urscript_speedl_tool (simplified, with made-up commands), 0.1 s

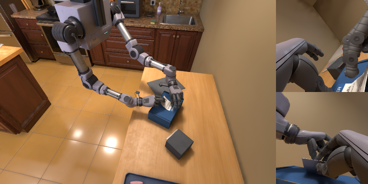R 169 743 656, 90 41 15, 43 -82 -37, 7, tips 15 40 124, 22 63 127, 5 62 126, -12 43 56, -28 40 51. L 244 727 598, 6 71 -70, -7 70 71, 90, tips 15 5 125, 25 -100 125, 5 -100 125, -11 -40 66, -27 -38 59. Base. Camera 858, 0 71 71, 100 0 0

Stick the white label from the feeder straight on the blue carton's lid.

right: speedl(in_tool([0.003, -0.005, 0.002, 0.00, 0.00, 0.00]), a=5)
right: rq_move(240)
right: set_thumb([0.000, 0.000, 0.000])
right: set_index([0.002, -0.013, -0.005])
right: set_middle([0.000, 0.000, 0.000])
right: set_ring([0.000, 0.000, 0.000])
right: set_little([0.000, 0.000, 0.000])
left: speedl(in_tool([0.000, 0.000, 0.000, 0.00, 0.00, 0.00]), a=5)
left: rq_move(0)
left: set_thumb([0.000, 0.000, 0.000])
left: set_index([0.000, 0.000, 0.000])
left: set_middle([0.000, 0.000, 0.000])
left: set_ring([0.000, 0.000, 0.000])
left: set_little([0.000, 0.000, 0.000])
set_base([0.000, 0.000, 0.00])
